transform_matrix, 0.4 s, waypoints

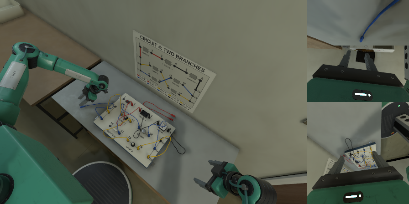R 475 -427 255, 8 45 -89, -99 17 0, 90. L 412 374 66, -70 41 -59, -51 -86 1, 45. Base. Camera 262 -276 898, 45 28 -84, 61 -79 6
right matrix: -0.153 -0.985 0.077 0.475 -0.875 0.171 0.454 -0.427 -0.460 0.002 -0.888 0.255; gripper: 0.090
left matrix: 0.501 -0.509 -0.700 0.412 -0.302 -0.861 0.409 0.374 -0.811 0.007 -0.585 0.066; gripper: 0.045
base: 0.000 0.000 0.000

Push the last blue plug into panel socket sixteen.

right matrix: -0.151 -0.985 0.079 0.475 -0.875 0.171 0.453 -0.427 -0.460 -0.001 -0.888 0.255
left matrix: 0.503 -0.508 -0.699 0.412 -0.302 -0.861 0.409 0.373 -0.810 0.005 -0.587 0.058; gripper: 0.025
